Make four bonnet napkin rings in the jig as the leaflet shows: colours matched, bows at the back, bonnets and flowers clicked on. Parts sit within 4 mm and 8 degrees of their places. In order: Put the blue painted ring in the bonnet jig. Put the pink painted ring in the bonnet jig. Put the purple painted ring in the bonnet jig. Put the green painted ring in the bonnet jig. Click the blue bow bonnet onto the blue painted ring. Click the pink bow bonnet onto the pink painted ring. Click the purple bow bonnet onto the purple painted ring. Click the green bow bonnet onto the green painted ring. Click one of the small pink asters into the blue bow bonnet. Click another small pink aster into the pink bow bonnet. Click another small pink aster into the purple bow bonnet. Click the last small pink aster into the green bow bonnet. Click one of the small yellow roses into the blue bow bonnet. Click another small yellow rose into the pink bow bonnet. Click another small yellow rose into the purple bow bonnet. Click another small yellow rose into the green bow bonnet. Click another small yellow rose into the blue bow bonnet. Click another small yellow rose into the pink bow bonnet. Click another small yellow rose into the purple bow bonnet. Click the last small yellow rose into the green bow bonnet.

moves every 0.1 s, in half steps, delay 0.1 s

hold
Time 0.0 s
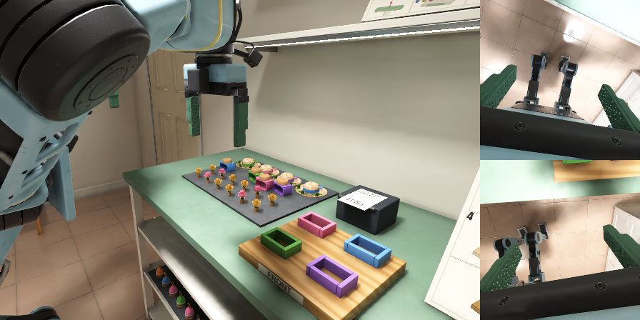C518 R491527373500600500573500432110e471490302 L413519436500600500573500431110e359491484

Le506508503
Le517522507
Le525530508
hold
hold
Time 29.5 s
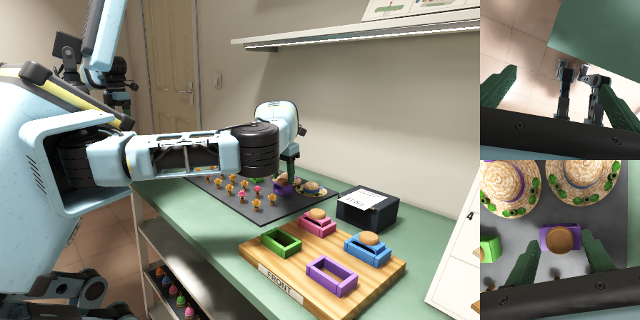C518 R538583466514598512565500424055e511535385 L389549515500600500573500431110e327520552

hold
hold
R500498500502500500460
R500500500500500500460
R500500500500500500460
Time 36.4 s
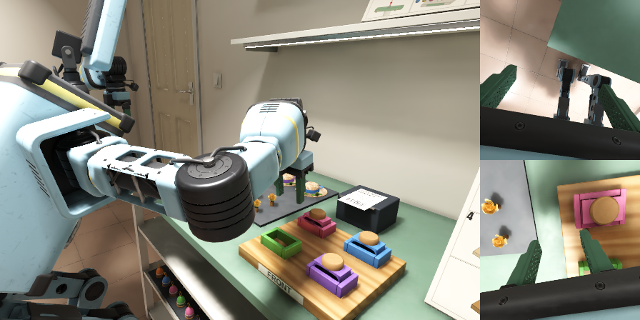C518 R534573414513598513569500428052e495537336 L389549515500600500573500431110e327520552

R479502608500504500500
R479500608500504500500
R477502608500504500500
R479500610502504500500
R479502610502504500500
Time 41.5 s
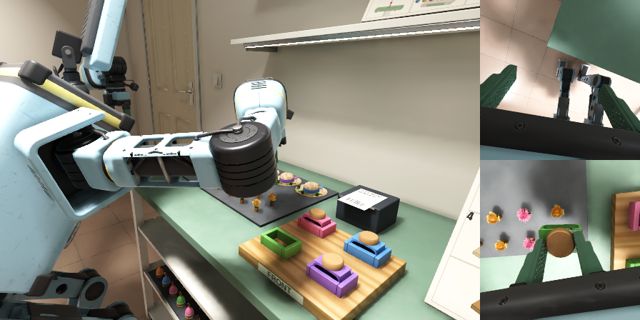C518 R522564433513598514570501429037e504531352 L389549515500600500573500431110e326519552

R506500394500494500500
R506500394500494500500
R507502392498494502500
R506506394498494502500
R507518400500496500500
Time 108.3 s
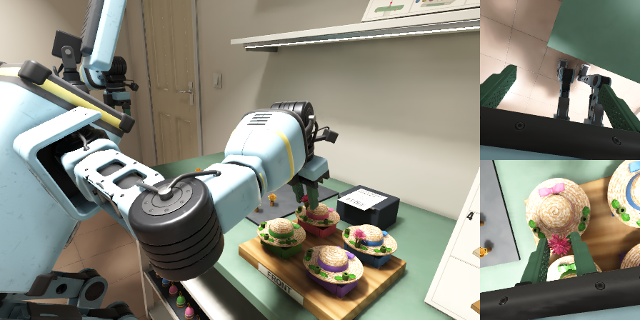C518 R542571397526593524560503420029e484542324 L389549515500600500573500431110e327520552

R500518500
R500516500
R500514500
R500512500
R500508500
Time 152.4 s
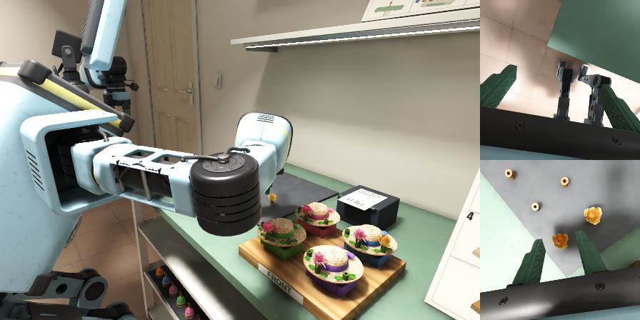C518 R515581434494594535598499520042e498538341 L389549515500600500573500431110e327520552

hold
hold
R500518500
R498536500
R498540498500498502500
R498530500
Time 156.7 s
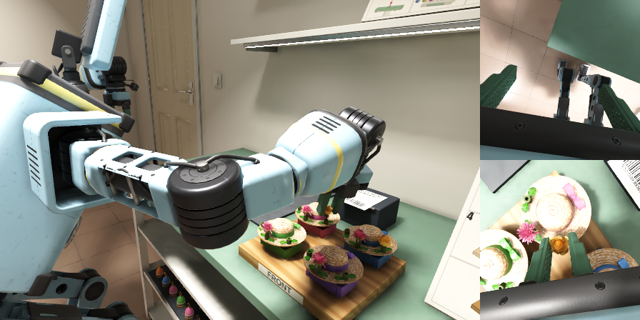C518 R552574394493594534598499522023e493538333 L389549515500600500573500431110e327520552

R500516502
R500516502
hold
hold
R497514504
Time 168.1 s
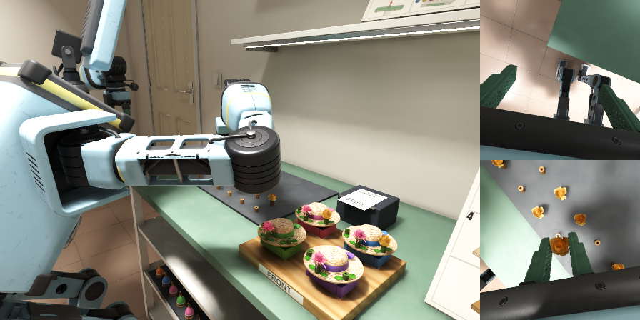C518 R499562459494594535598499520023e509535369 L389549515500600500573500431110e327520552

R544500399
R544500399
R544498398
R544498398
R544500398
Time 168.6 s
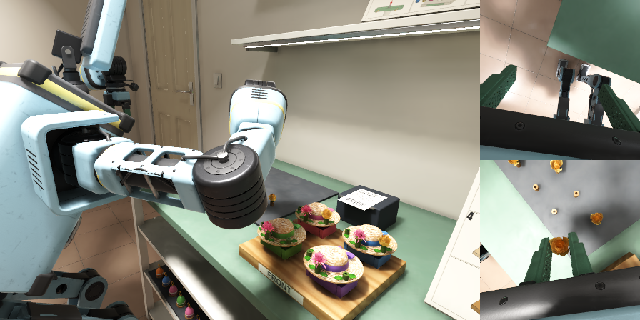C518 R511562431494594535598499520023e500537343 L389549515500600500573500431110e327520552

R544500399
R544500399
R544500399
R544500398e456502455
R544500398e461506464
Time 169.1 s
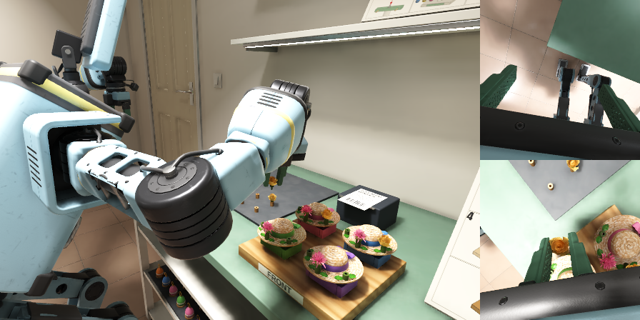C518 R523562404493594535598499521023e486536326 L389549515500600500573500431110e327520552

R544500399498502498500e466506470
R544500399
R544498398
R544500398
R542502397
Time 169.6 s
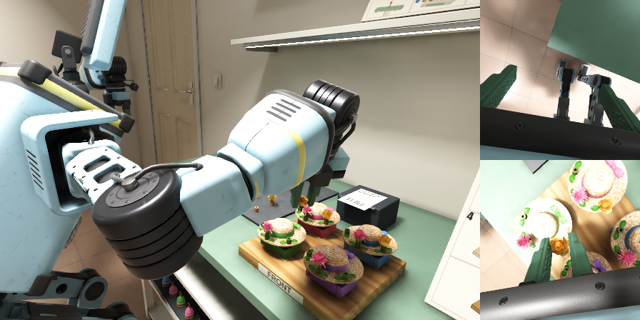C518 R535561376494594535598499520023e478537318 L389549515500600500573500431110e327520552

R542504399
R541508403e506504503
R540518411
R530526436
R516530462
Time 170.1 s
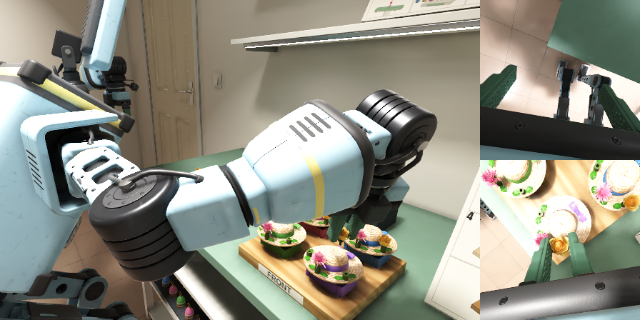C518 R546564351494593535598499520023e477537318 L389549515500600500573500431110e327520552

R506520485
hold
hold
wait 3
R502500502
hold
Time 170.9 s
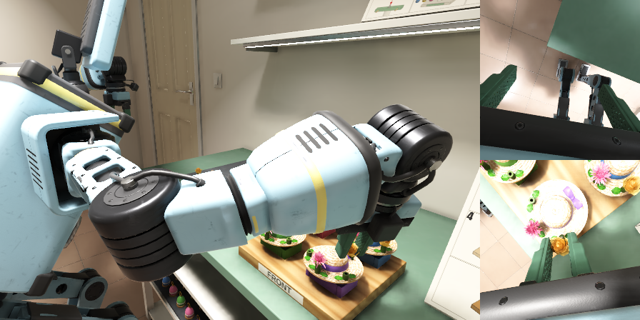C518 R548568348494594535598499520022e477537318 L389549515500600500573500431110e327520552

hold
hold
R500500500497500504500
R498502502494500511500
R498502502493498519500
R498504500492500523500
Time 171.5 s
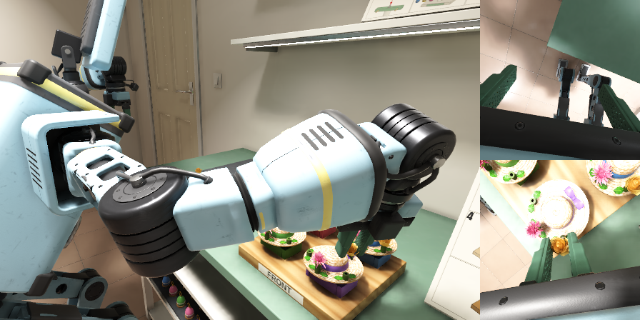C518 R547568348489594532598505520022e479537319 L389549515500600500573500431110e327520552

R498502500493500517500
R498500500494500511500
R498500498497500508500
R498500498497500508500
R500500498497500508500e509486509 Le500500498
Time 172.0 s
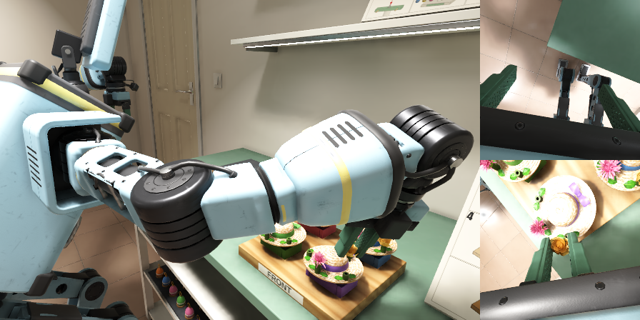C518 R547568348476593528596518519022e485537325 L389549515500600500573500431110e327520552

R500500500497500508500e508480511
R500500500497500508500e506480511
R500500500497500506500e509482509
R500500500497500506500e507482509
R500500502499500506500e507486509
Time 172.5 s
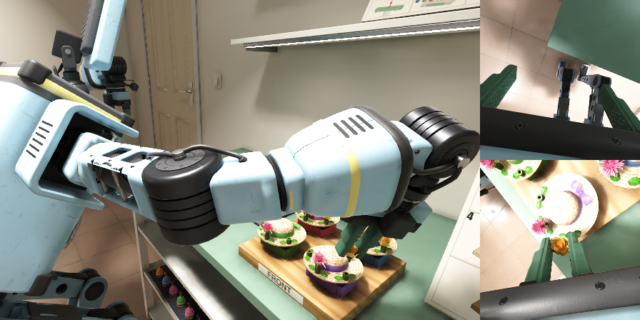C518 R547568348470592525595525519022e488533327 L389549515500600500573500431110e327520552

Re503494505
hold
hold
hold
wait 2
R498500498
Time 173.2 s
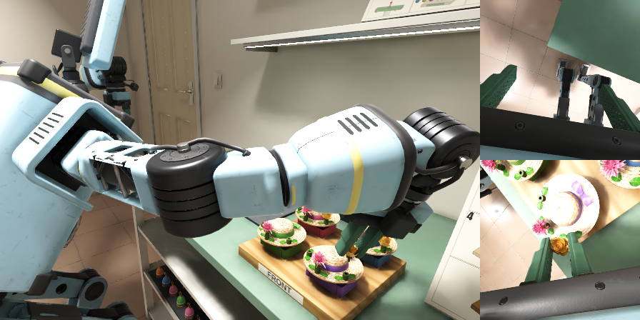C518 R547568348468591525594527519022e488531328 L389549515500600500573500431110e326519552

hold
R500500498
hold
hold
R500510500500498502500
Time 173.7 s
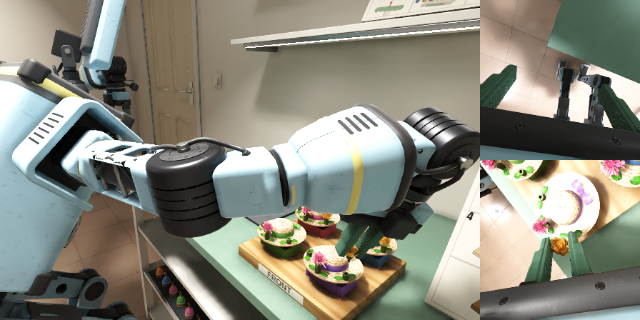C518 R547568348468591525594527519022e488531328 L389549515500600500573500431110e326519552

R498518502500496502500
R498522502
R500520500
R500518498
R500516498
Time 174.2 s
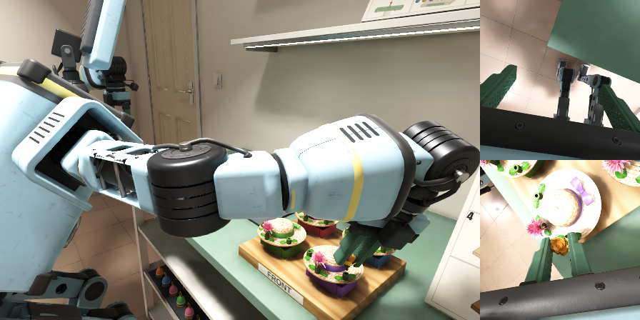C518 R547573348467591525594528521022e488531328 L389549515500600500573500431110e326519552

R500514500
R500512502
hold
R502510502
hold
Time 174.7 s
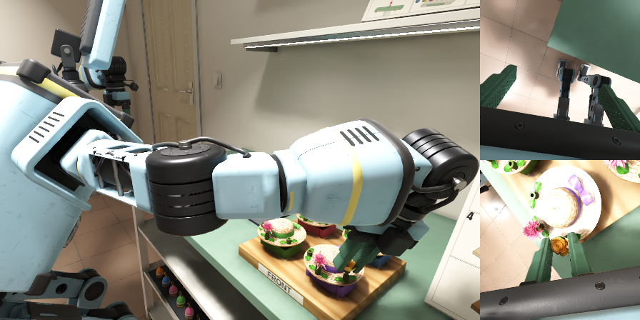C518 R547575348467591524594528520022e488531328 L389549515500600500573500431110e326519552

hold
R499504504
R499490504
R499476504
R500466502
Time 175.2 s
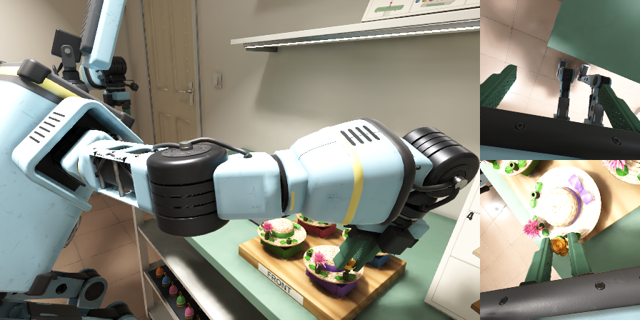C518 R547574348467591524594528521022e488531328 L389549515500600500573500431110e326519552

R500468502e503500505
R500480502e505494505
hold
hold
hold
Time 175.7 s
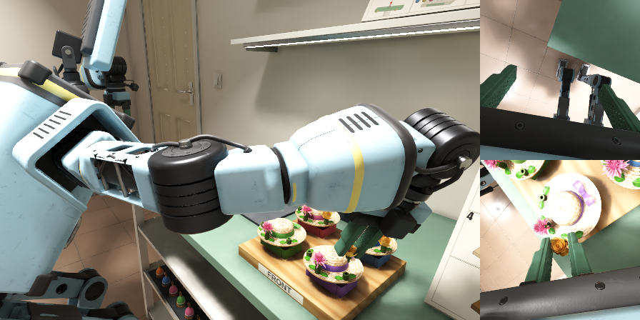C518 R547568348467591524594528521022e489530329 L389549515500600500573500431110e327520552

R500510500502500502500
R500520502
R500524502502500502500
R500520500
R500518500
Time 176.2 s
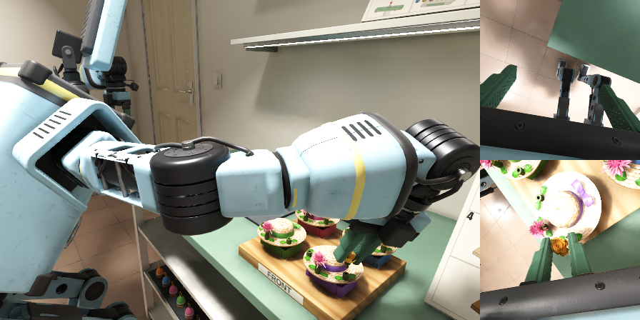C518 R547572348466590526593530521022e489531329 L389549515500600500573500431110e327520552

R500516500
R500516500
R500514500
hold
hold
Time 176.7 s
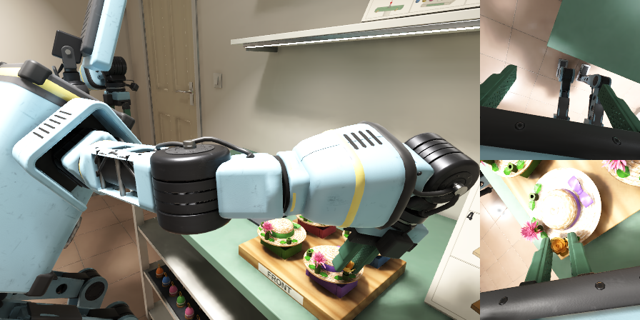C518 R547576349466590526593530521022e489531329 L389549515500600500573500431110e327520552

hold
R500508500
R500516502
R499522504
R499526504
R501526504
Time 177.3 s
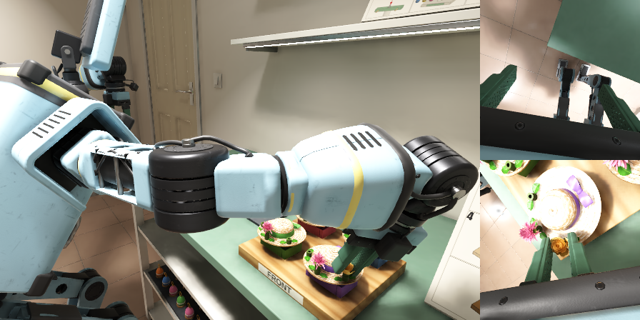C518 R546577348466590526593529521022e488530328 L389549515500600500573500431110e327520552

R501522506
R501514506
R501502504
R504494501
R504490499
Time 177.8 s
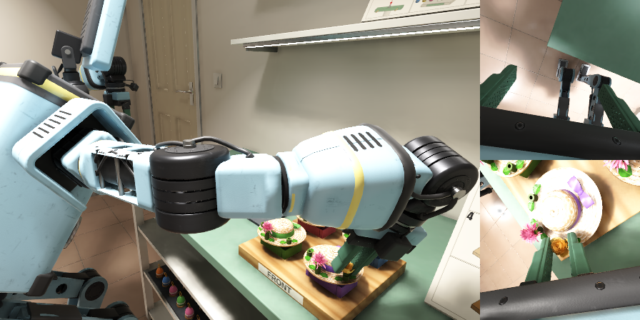C518 R546577349465590526593530521021e488531329 L389549515500600500573500431110e327520552

R502492498
R500494498
hold
hold
hold
R502490500
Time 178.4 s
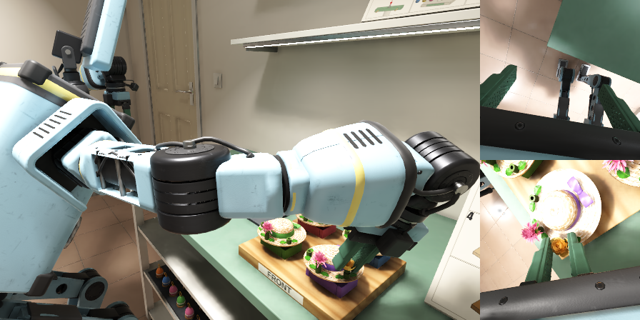C518 R546575349465590526593530521021e489531329 L389549515500600500573500431110e327520552

R502482500
R500486498
hold
hold
hold
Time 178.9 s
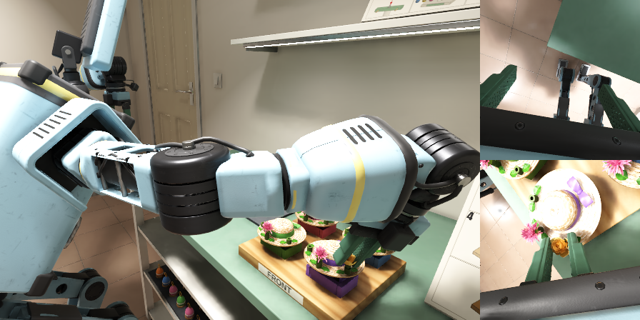C518 R546573349465590526593530521021e489531329 L389549515500600500573500431110e327520552

R500506500
R502514500
R502516498
R500516498
hold
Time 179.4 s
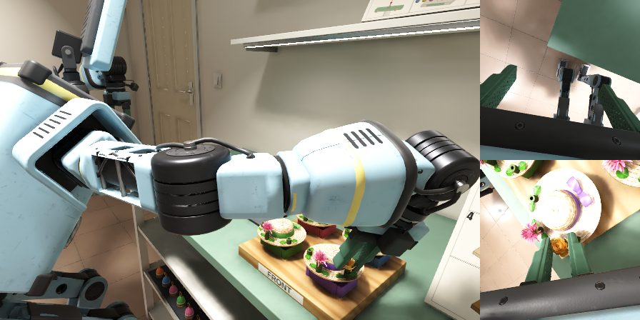C518 R547575349465590526593530521021e489531329 L389549515500600500573500431110e327520552

R500502500498500500517
hold
hold
hold
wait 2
R502500498503500494500
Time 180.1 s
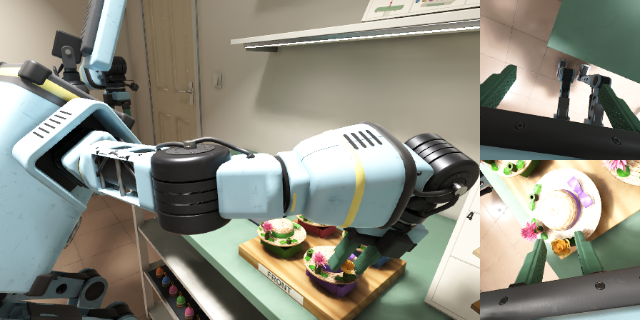C518 R546576349465590525593530521038e489531329 L389549515500600500573500431110e327520552

R502500498504500486500
R502498498505500479500
R502498498508500475500
R502498498508502473500
R502500498508502475500
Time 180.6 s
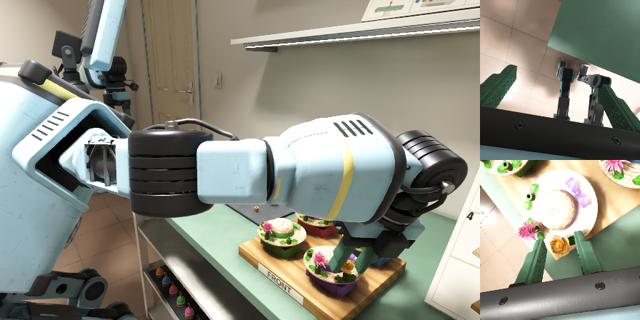C518 R547576348478593529596516522038e482523324 L389549515500600500573500431110e327520552

R502498498507500481500
R502498500506500487500
hold
R500500500
hold
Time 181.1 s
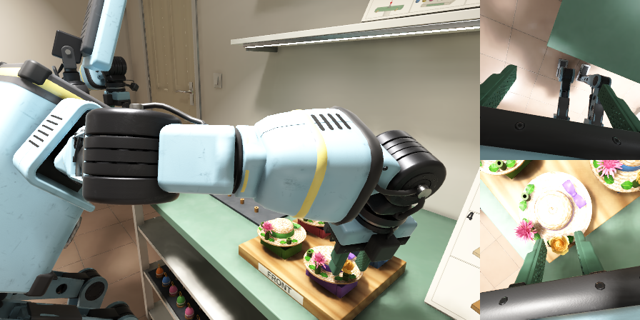C518 R547576348493593535598499521038e475519319 L389549515500600500573500431110e327520552

R500500500500500500462
hold
hold
hold
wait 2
R500510500
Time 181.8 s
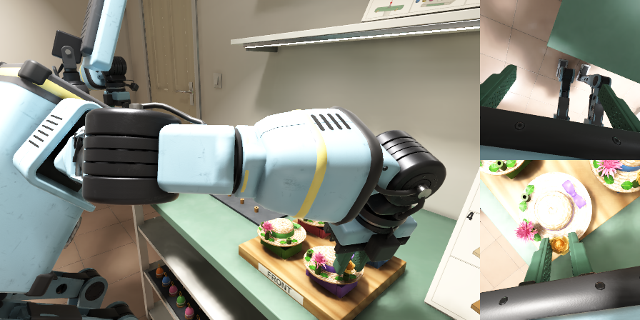C518 R547576348493593535598499521023e475519319 L389549515500600500573500431110e327520552

R500518502
R499524504
R499530506
R499530506498500502500
R499528506
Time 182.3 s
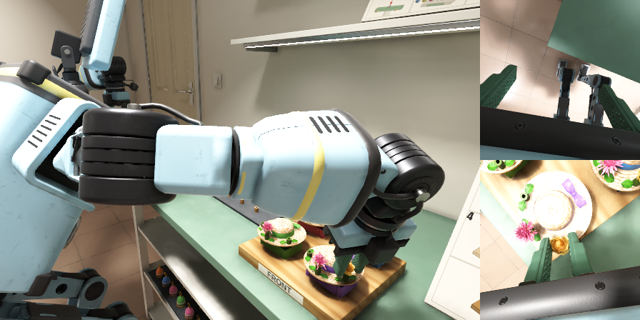C518 R547577348494593536598498521023e475519319 L389549515500600500573500431110e327520552

R499520506
R499508504
R500498502
R500490500
R500490500
